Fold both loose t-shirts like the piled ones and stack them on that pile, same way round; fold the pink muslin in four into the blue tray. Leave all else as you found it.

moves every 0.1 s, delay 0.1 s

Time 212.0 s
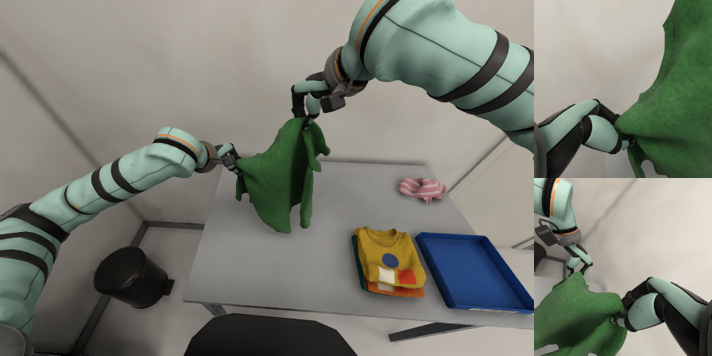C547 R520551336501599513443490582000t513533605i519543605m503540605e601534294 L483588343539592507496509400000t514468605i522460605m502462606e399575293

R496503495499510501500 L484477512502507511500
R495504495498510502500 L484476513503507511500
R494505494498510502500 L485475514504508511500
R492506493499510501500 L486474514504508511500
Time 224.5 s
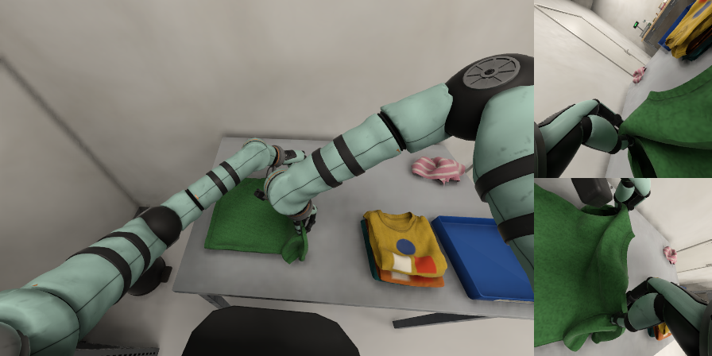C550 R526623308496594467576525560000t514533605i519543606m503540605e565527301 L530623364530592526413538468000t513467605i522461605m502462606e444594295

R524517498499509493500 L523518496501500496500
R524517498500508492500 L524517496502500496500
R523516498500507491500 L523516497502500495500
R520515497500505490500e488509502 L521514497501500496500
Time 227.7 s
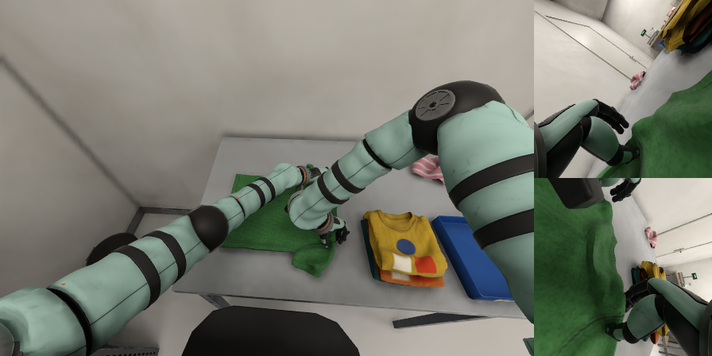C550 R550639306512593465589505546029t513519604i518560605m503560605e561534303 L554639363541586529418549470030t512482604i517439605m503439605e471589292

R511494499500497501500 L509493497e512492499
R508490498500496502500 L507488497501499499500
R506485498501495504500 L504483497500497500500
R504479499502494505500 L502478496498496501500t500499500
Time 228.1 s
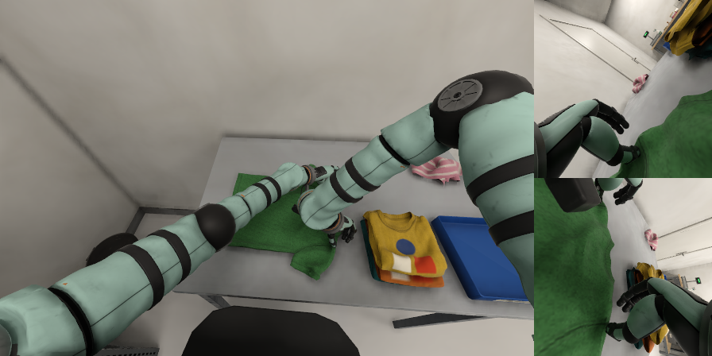C550 R554636306512593466586507550029t513519604i518560605m503560605e565531302 L558636363543585531420552469030t512482604i517440605m503440605e474587292

R503477499502493506500 L501476494498496501500e478492515
R502484499501495504500 L500484494498497500500e486495509
L499493495e495499503
hold
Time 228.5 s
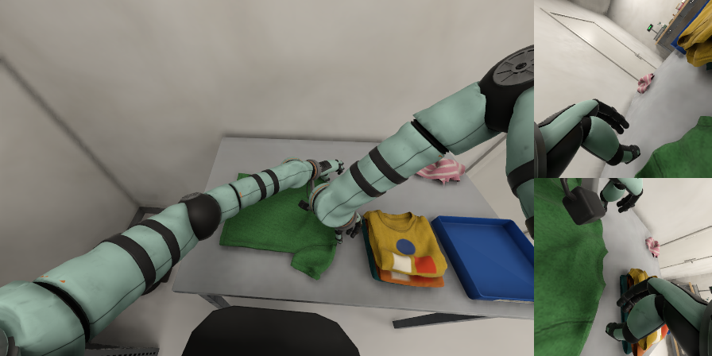C550 R555629306508595469581512557029t513519604i518560605m503560605e573523300 L559629362540586531421550464029t512482604i517440605m503440605e467585297

hold
hold
hold
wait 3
R501494503501497502500 L491493497498498501500
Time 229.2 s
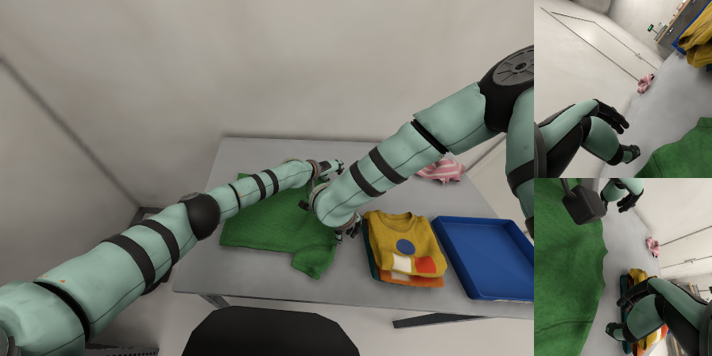C550 R555629306508595469581512557029t513519604i518560605m503560605e573523300 L559629361541586530421550464029t512482604i517440605m503440605e466585297

R502488508501495503500 L483489497496496501500
R503483512502492504500 L476485498495493501500
R505480516503490506500 L469482499494491502500
R505479519504489507500 L464480501493489503500
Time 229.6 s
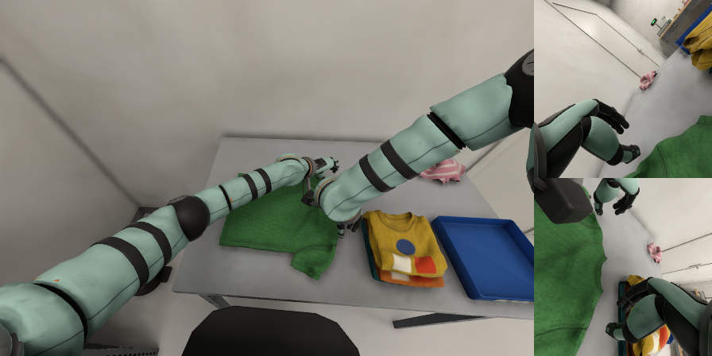C550 R556625310506596471576514563029t513519604i518560605m503560605e578519297 L552626361537588528423547457029t512481604i517440605m503440605e458589297

R505479520504488506500 L463481502492488503500
R504481522505488506500 L462483502492488503500
R503483523505488505500 L462486501493488503500
R503486523505488504500 L462489501493488502500
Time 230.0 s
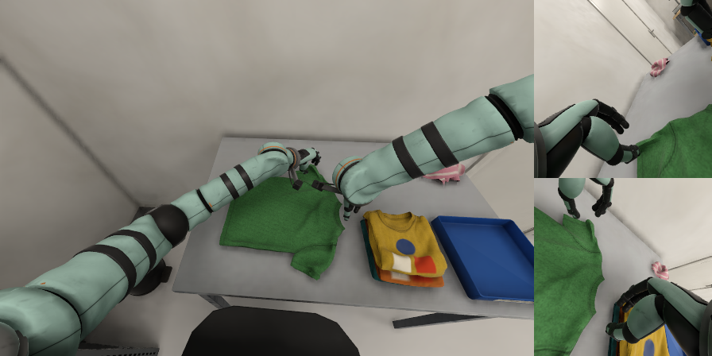C550 R558616320501597478562517577029t513519604i518560605m503560605e590515292 L536618362529593524430538439029t512481604i517440605m503440605e447593296

R502490523506488503500 L462491502494488502500
R501494524506489502500 L462494502495488503500
R500496525506489501500 L463497502496488503500
R499498525507489501500 L463499502496487502500
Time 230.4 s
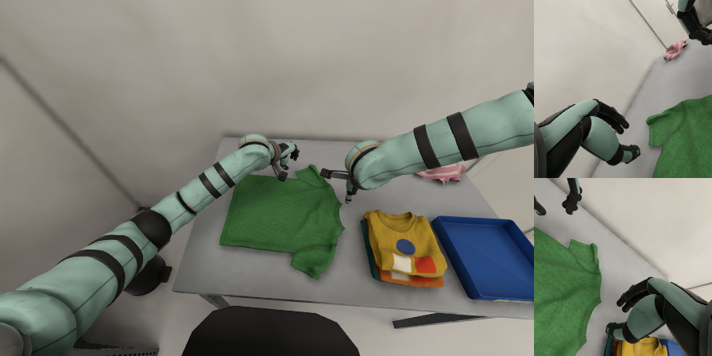C550 R559612331500599485546513588029t513519604i518560605m503560605e597516289 L518614364522595521443530424029t512481604i517440605m503440605e438596294

R498499525508489500500 L463499502496487502500
R497500526508490500500 L463500503496487502500
R496500527508490501500 L463501504497486503500
R495501527508490501500 L463501504497486503500
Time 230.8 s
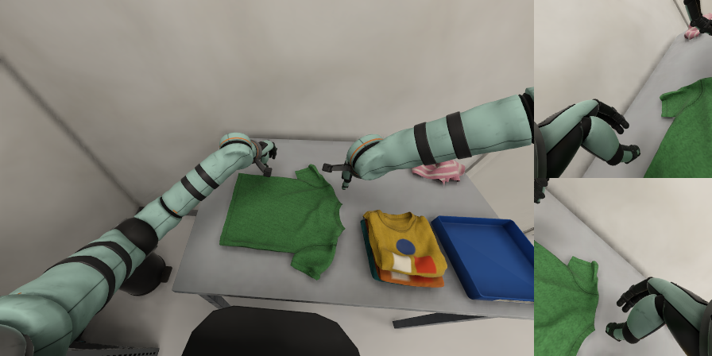C550 R559612343501600496531504595029t513519604i518560605m503560605e598520289 L502615365515597519459524412029t512481604i517440605m503440605e431598290

R494502528509490500500 L463502504497486502500
R493504528509490500500 L464503505498486502500
R492505528509491500500 L464505505498486503500
R492506526509492499500 L467505505499487503500
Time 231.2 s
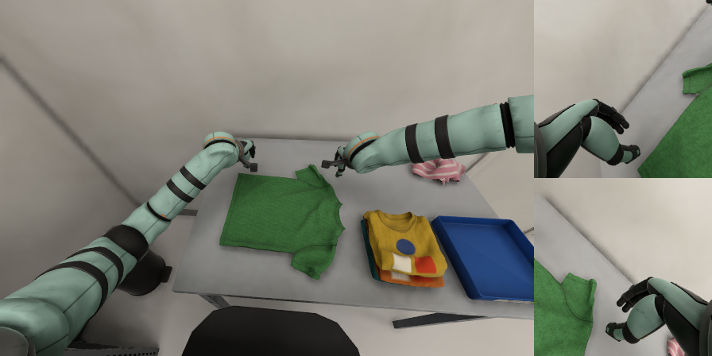C550 R557614356501600508516492598029t513519604i518560605m503560605e598526291 L485616368508598518478519404029t512481604i517440605m503440605e426600287

R492506522508493499500e491516508 L472506504500489503500
R494504517506495500500 L479504503500491502500
R495503511505496500500 L486502501500494501500
R498501505 L493501500500497501500
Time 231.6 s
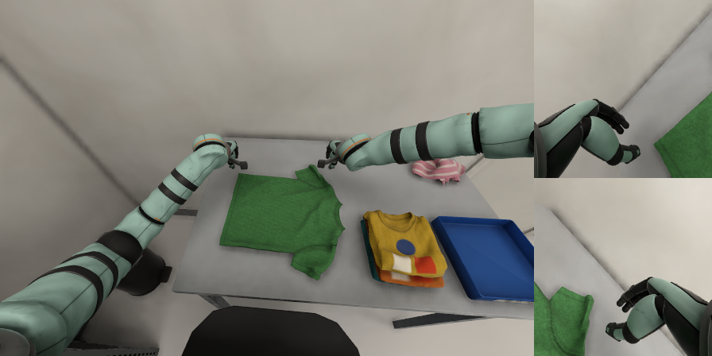C550 R554617367501598518505482598029t513519604i518560605m503560605e595533294 L472619370501598517494517402029t512481604i517440605m503440605e423601285

L498499499
R499499499
hold
hold
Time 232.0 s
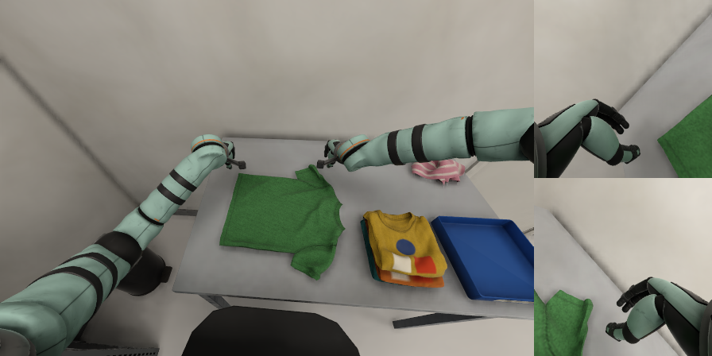C550 R553617369501598521503479598029t513519604i518560605m503560605e595534295 L470620370500598517497517402029t512481604i517440605m503440605e423601285

hold
L501499500
hold
L501499500
hold
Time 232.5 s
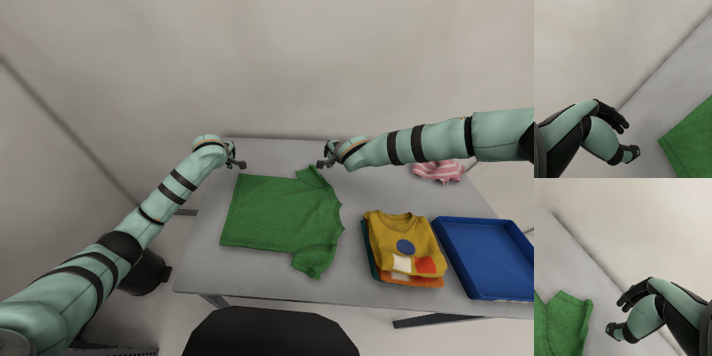C550 R553618369501598521503479598029t513519604i518560605m503560605e595534295 L471620370500598517497517402029t512481604i517440605m503440605e423601285

hold
R496501503498497500500 L502501500498501500500
R492504507495494499500 L504505501496502500500
R488509510493492499500 L506508503494503500500
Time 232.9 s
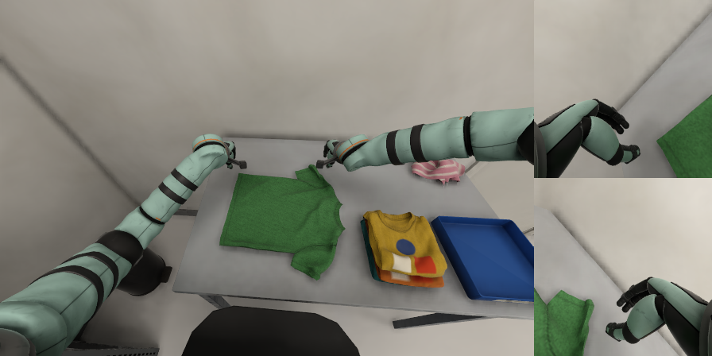C550 R552618370500598519501481598029t513519604i518560605m503560605e594535296 L471620371500599516496516401029t512481604i517440605m503440605e424601285

R485512512492491499500 L508510504494504501500
R485514512492491499500 L508513503494504501500
R485515512493491500500e471514510 L507515502494504500500
R486516510495493500500e479523507 L506516502495503500500
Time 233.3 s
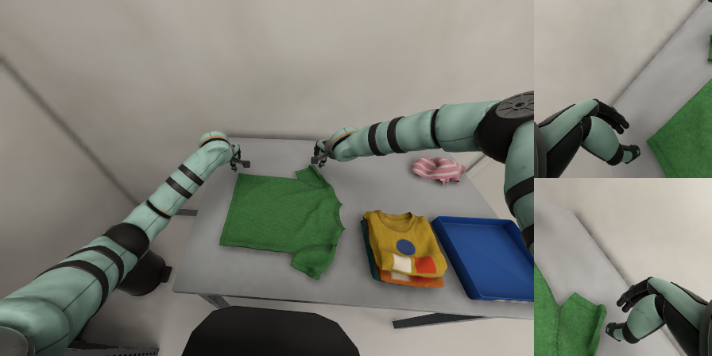C550 R547624375500600507488493599029t513519604i518560605m503560605e582536300 L474626372500600507490507401029t512481604i517440605m503440605e427599288

R489518508496494500500e486530504 L507516501496502500500
R493520505e490531502 L506517500498502501500
R496521502499498500500 L504518499499501500500
R497520501 L502517499
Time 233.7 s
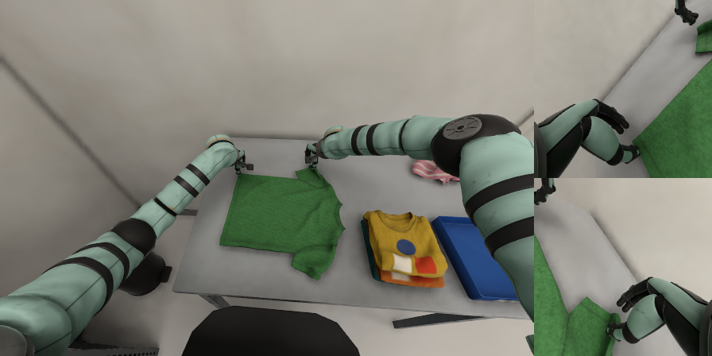C550 R542633379500600500480500598029t513519604i518560605m503560605e575546302 L477634373499600500487500401029t512481604i517440605m503440605e430598290

R498518500 L502515499500500500500
R499514499 L501511499
R500509498 L500507498
R500504497
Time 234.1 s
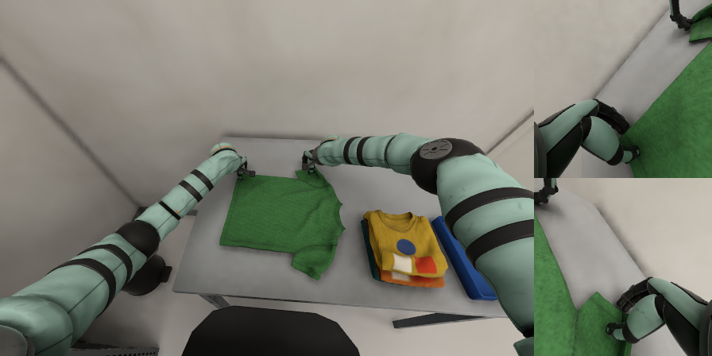C550 R541641380500600500479500598029t513519604i518560605m503560605e573556301 L478641373499600500486500401029t512481604i517440605m503440605e432599289

hold
L500501500
Rt500498501 Lt501502500
hold
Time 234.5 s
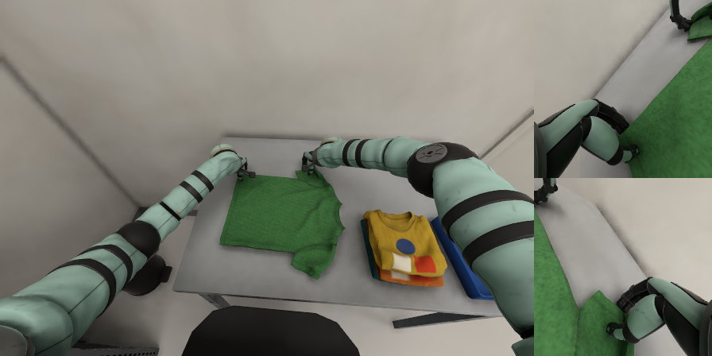C550 R541642380500600500479500598028t512520604i518560605m503560605e572557302 L478642373499600500486500401028t512480604i517440605m503440605e432599290

Rt501498501m501501500 Lt501502501
Rt501502500i500497500m500498500 Lt501500501i500502500m500502500
Rt500505500i500495500m500495500 L500501498t501497500i500504500m500504500
R500502497i500495500 Lt501496500m500504500
R501502496i500495500m500495500 L499501497t501496500i500504500m500505500
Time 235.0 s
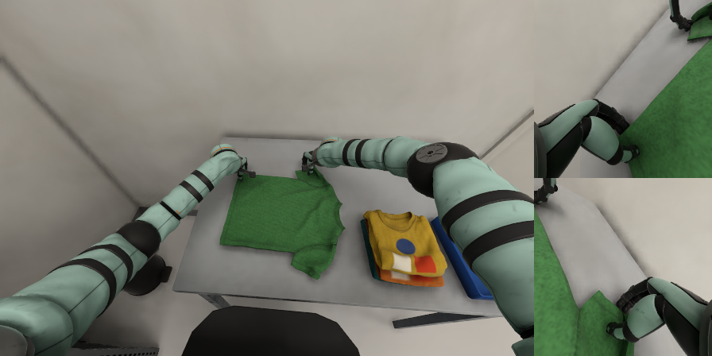C550 R541642380500600500479500598025t512520604i518558605m503558605e572557302 L478642373499600500486500401026t512480604i517442605m503441605e432599290

R501502496t501505500i500495500m500495500 L499501497i500504500m500505500
R501502496t501504500i500495500m500495500 L499501498t501497500i500504500m500505500
Rt501504500i500495500m500495500 L499501497i500504500m500505500
R501502497t501504500i500495500m500495500 L499501497t501497500i500504500m500505500
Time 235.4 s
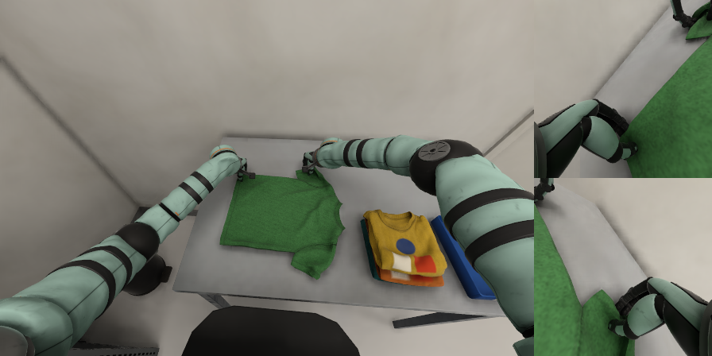C550 R541642379500600500479500598014t512525604i518551605m503552605e573555302 L478642372500600500486500401016t512476604i517447605m503447605e432600289

R501502496t500505500i500494500m500495500 L499501497i500504500m500505500
R501502496t500505500i500494500m500495500 L500501497t500498501i500505500m500505500
R501502496t500505500i500494499m500495500 L500501497t500498501i500505500m500505500
Rt501505500i500493498m500495500 Lt500498501i500505500m500505500
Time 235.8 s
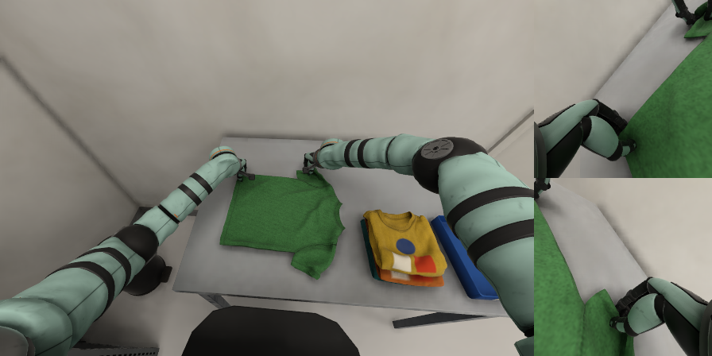C550 R541642378500600500479500598004t512529605i518546606m503546605e573554302 L478642371499600500486500401007t512472604i517451605m503453605e431601288

Rt501506500i500493498m500494500 Lt501497501i500505500m500505500
Rt501501499m500493499 Lt501496500i500506499m500506499
Rt501509497i499494498m501496498 Lt501495500i500507498m500506499
Rt502517495i498490496m501494497 Lt501496499i500504499m500503499
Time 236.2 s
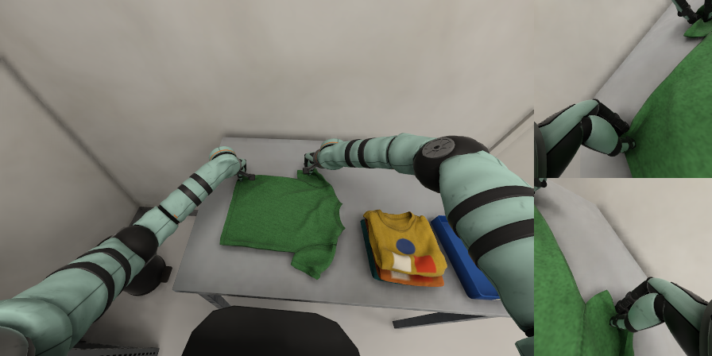C550 R541641378500600500479500598001t512530606i519543606m503542607e574554302 L478642371500600500486500401001t512470605i518455606m503457606e431601288

Rt502523492i498487494m501493496 Lt502489496i499508497m501505497
Rt502522492 Lt503482494i499512495m501508496
Lt503480492i499513494m501509495
Lt503480493
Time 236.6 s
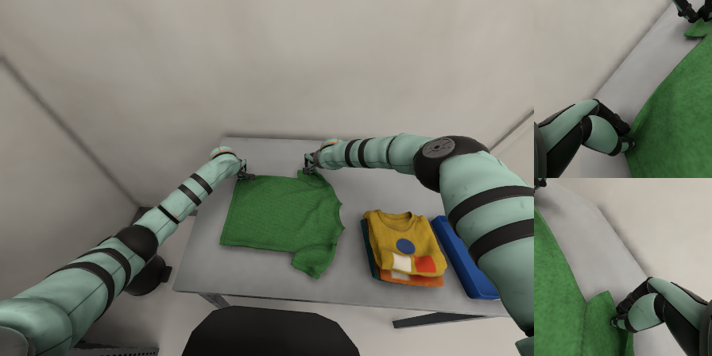C550 R541641378500600500479500598000t511530605i515543606m503542606e574554302 L478642371500600500486500401000t512469605i519458606m503457607e431601288

hold
Li495509496m501508496
Li495507497
hold
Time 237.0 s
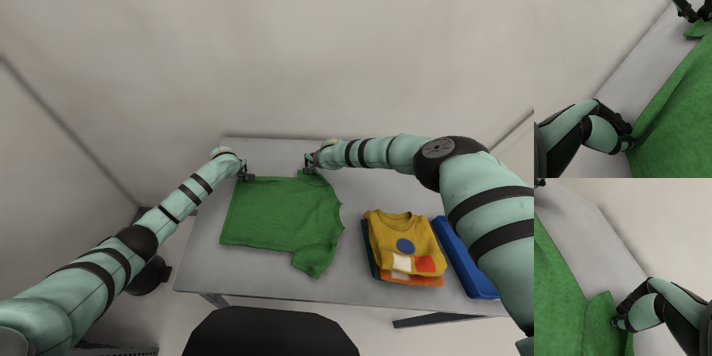C550 R541641378500600500479500598000t511530605i515543606m503542606e574554303 L478642371500600500486500401000t511469605i520461604m503459606e431601288

R500500497500501500500 L499501500501500500500i498509496
R500495496501503500500e504494500 L498498499502500500500
R500488494503504500500e509490499 L498495498503500500500e494500499
R499480492504505500500e514486498 L499491496504500500500t503479492i497510495m502508496
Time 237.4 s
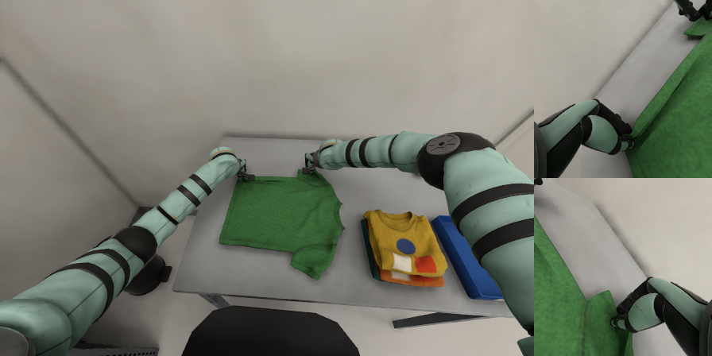C550 R541640377500600501482499598000t511530605i515543605m503542606e574552302 L478641370499600502486501401000t511469605i520461604m503460606e430601287

R499477489504506500500e515485497 L500489494505500500500i496509496
R499478485505507500500e514487497 L499489493505500500500
R499480484505507500500 L499490493505500500500i500511495m498508496
R498483484505507501500 L500491494504500499500t504478492
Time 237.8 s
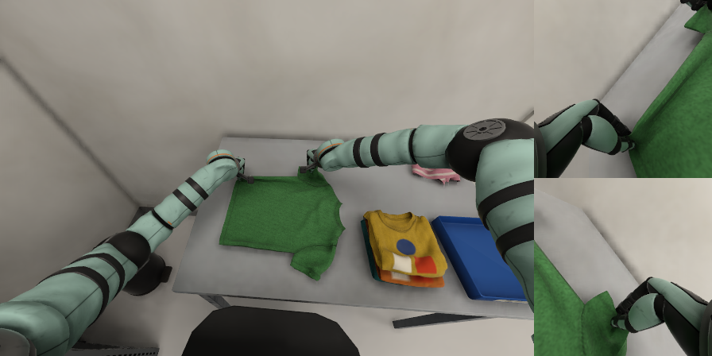C550 R541631372500600509491491599000t511530605i515543605m503542606e582546301 L477637369499600509486509401000t511470606i516461604m506460606e427602285

R497487481504507501500 L500493493504500499500
R497488478504506500500 L499493492505500500500
R497489475504506501500 L499494490504500500500
R497490473504506501500 L499494490504500500500
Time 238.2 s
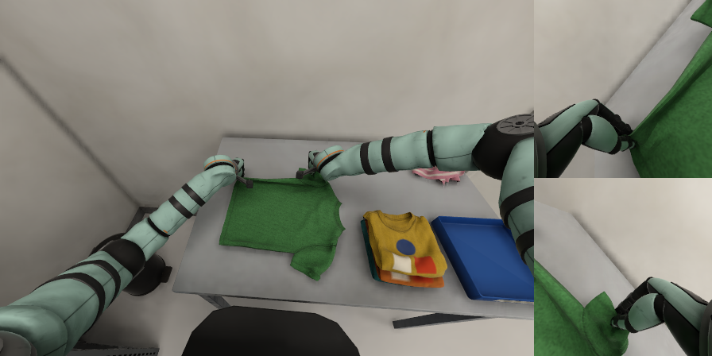C550 R540626364501599516501484599000t511531605i515543605m503542606e588543298 L477635366500599516486516402000t511469605i519462604m503461605e425604281

R497492474504506501500e505498498 L498496490504500500500m501507497
R496496475504506501500e503501499 L499497490505500500500
R496499475504507501500e501506500 L499499490505500500500t503478492
R496502473504507501500e500509500 L499500491504500500500
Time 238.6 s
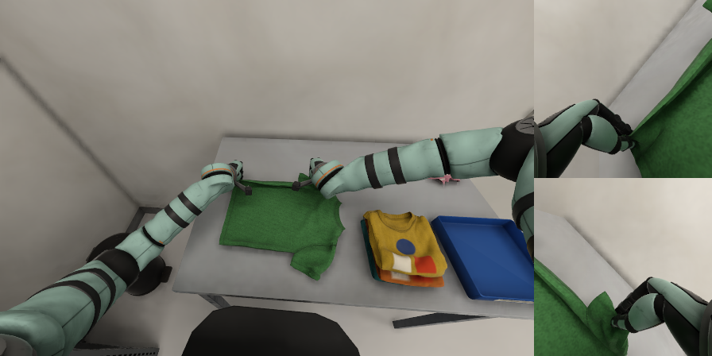C550 R538623353500597523511477597000t511531605i515543605m503542606e592542297 L477633362500597522486522403000t511469605i519462604m502461606e422607277

R497504473504506501500e499512500 L499500490504500500500
R497506474504506501500e499515500 L499500490505500500500
R497507475504506501500e498521500 L499501490505500500500
R497508477505507502500e502529497 L499501491504500500500
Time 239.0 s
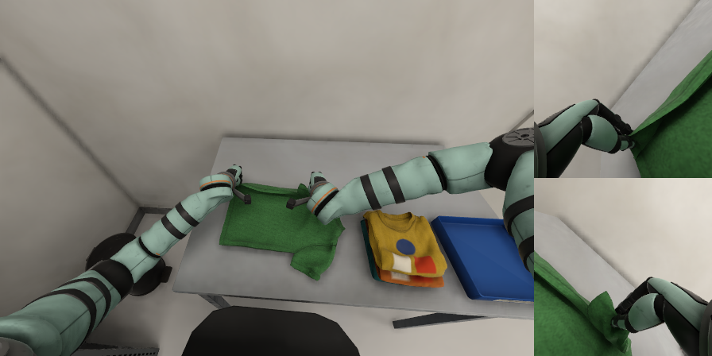C550 R537625342501596529521472594000t511531605i515543605m503542606e592547297 L476634358500596529486529405000t511469606i520462604m502461606e420609272

R497511480505507502500e503537494 L499502493505500500500
R498513483506507502500e502541491 L499503493506500500500
R498516485506507502500e501542489 L499504494506500499500
R498517487505507503500e500541487 L499504495505500499500
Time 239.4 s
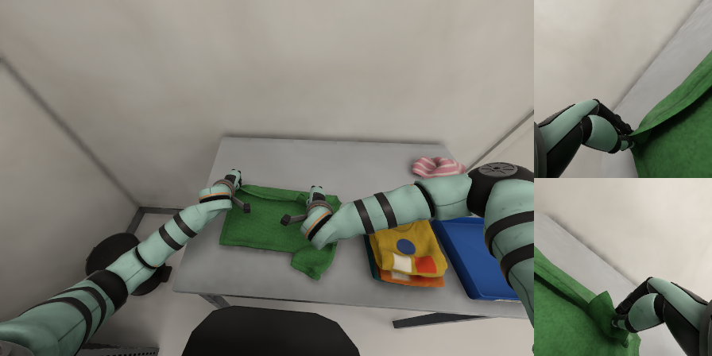C550 R535630334501593536532465588000t511531605i515543605m503542606e593562294 L476635355501593537487536408000t511469606i520462604m502461606e418611268

R499516491505506502500e499535487 L500504496504500500500
R500512494504504501500e499526489 L501503497503500500500
R500507496502503501500e499516492 L500502498502500500500
R500503498501501501500
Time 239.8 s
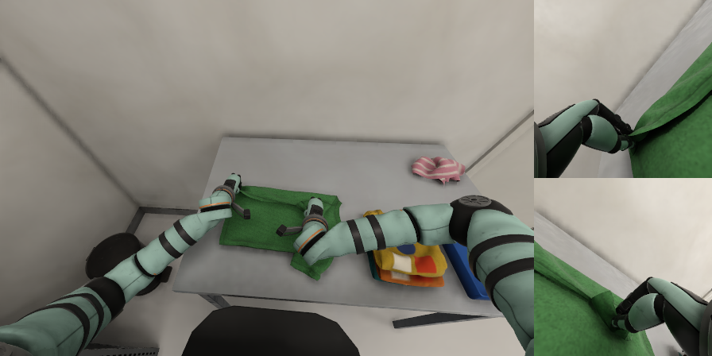C550 R535637331502591542540461583000t511531605i515543605m503542606e593577289 L476637355501591542487541410000t511469606i520462604m502461606e417613265

hold
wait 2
R500499499i501487495m501493496 L500499499
R500500498t503513495i502494497m500499497e501506496 L500500498t503486495i498503498m501500498
R500500497t502499498i501508500m500510499e502510494 L500500497t502501498i498490501m501488500
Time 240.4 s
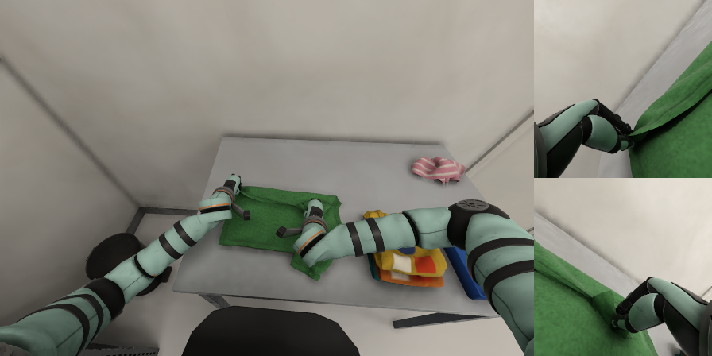C550 R535638331501591542540461583000t511531605i517542606m504542606e593579288 L475638355501591542487542410000t511469606i520462604m502461606e417613264

R500500496t501489499i499517500m499513500e502509494 L500500496t501512499i500480502m500480501
R500500496499500500500t501486499i499519499m500517500e502506495 L499500495499500500500t501515500i499481501m501485500
R500500495496499500500t500488500m500511500e503504496 L499499495497500500500i499486499m501488499
R499499494493498499500t500495500i500506500e504503496 L499499494495500500500t500505500i499494499m501495499
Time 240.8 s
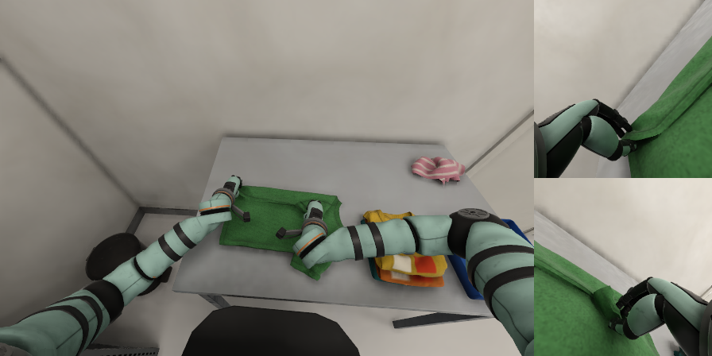C550 R535638330501591541540462583019t513523604i518555605m503555605e594582285 L475638353501591541487541410020t512477605i519445606m503445606e417613263

R499499493492498499500i500501500e505504494 L499499493494500500500i500498500
R499499491491497499500e506504494 L499499492493500500500
R499498490490496500500i500499500e506500497 L499499490492500501500i500501500
R499498489489496500500e505495501 L499497488492500501500
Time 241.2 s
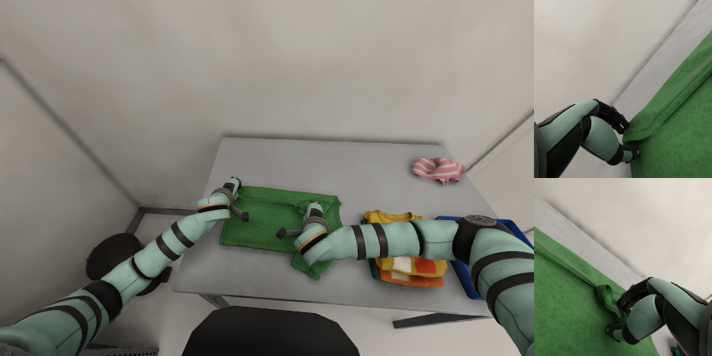C550 R534639327501595530537472589030t513518604i518561605m503561605e597584283 L475639350501594533487533407030t512482605i518439605m503440605e417613263

R498496488489496499500e503492503 L499496487491500500500
R498495487489495499500e504490503 L498495486491500500500
R498493486489494500500 L498492484492500500500
R498488487489494500500 L498488483492500501500
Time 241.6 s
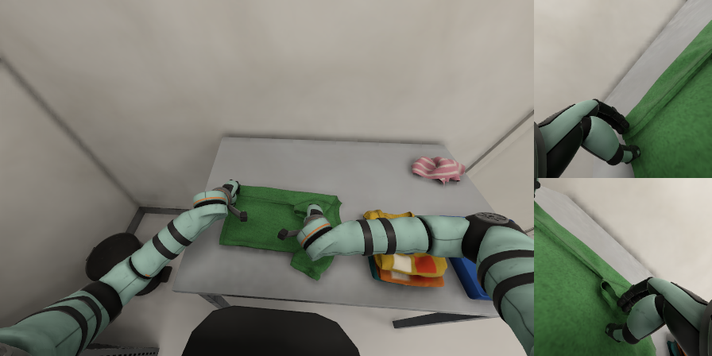C550 R534638321501599514530487594030t513518604i518560605m503561605e599581283 L474638344501598521486520403030t512482605i518440605m503440605e417613263

R498484487489494500500 L498485482492500501500
R499483488489494500500 L497484481492500501500
R502483491490494501500 L497483479492500500500
R505483492491495501500 L496482478492500500500e505503499
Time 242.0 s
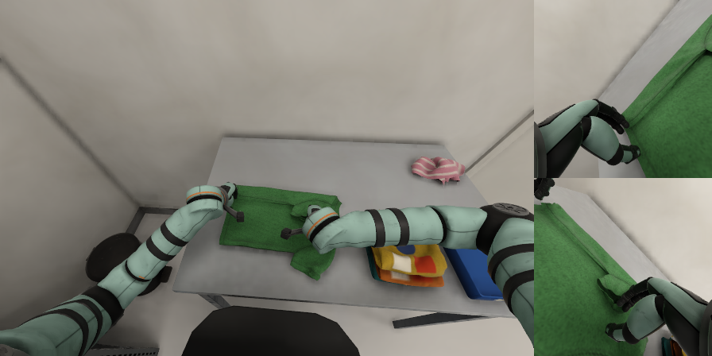C550 R533632315500600497521503598030t513518604i518560605m503561605e602575285 L473632336500600509486509401030t512482605i518440605m504440605e418614261

R509482492491496501500 L496482477491500501500e507503499
R512481493491496500500 L496481476491500501500e511504499
R513481495492496501500 L496481477492500501500
R509489497 L496488485495499501500
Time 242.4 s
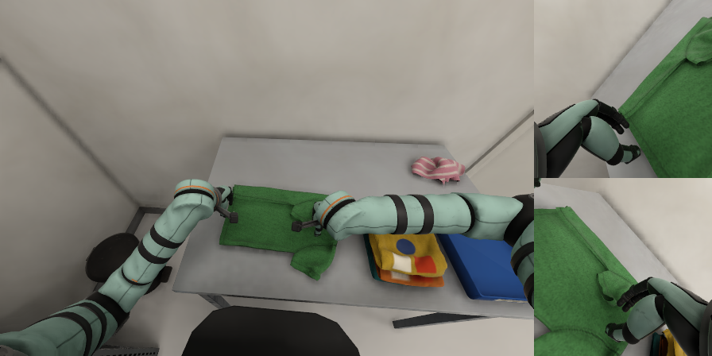C550 R537625312499599484514516598030t513518604i518560605m503561605e607567284 L471625326500600496486496401030t512482605i518440605m504440605e421616260

hold
L500499499499500500500
hold
R499498498
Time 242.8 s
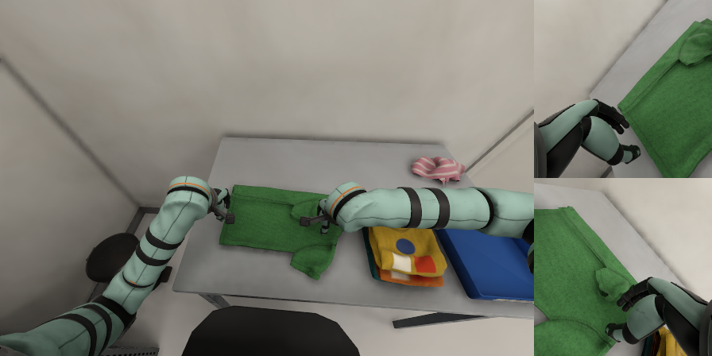C550 R539622311499598480512520597030t513518604i518560605m503561605e610564283 L470622322499600492486492401030t512482605i518440605m504440605e423617259

R497499491502502499500 L500500495502499500500
R493500484505505499500 L500501489504499500500
R490502477509506498500 L499503485505499500500
R488504472511507498500 L498506483507499499500
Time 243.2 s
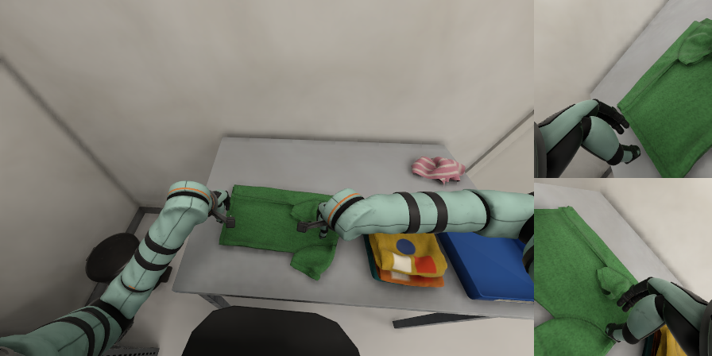C550 R537622308499599483515517597030t513518604i518560605m503561605e608565284 L470623320499600494487494401030t512482605i518440605m504440605e422617257

R487507471511508498500 L499510483508499499500
R486511473511508498500e475545495 L499512484508499500500
R487512478510506499500e482586457 L499512486506499499500
R493512484508505499500e487587439 L500511489505499499500
